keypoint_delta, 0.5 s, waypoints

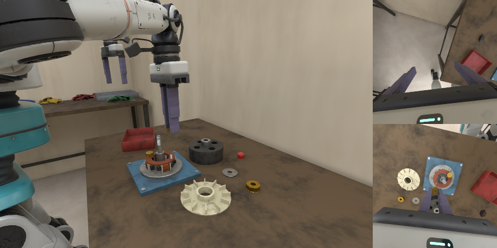R -46 154 486, 1 100 0, -51 0 86, 19. L -352 53 969, 0 100 0, 78 0 -63, 128. Base. Camera 292, -1 29 96, 100 5 0

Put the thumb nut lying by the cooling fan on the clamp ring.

R497559504489501516509501483 L500500499 B500500500
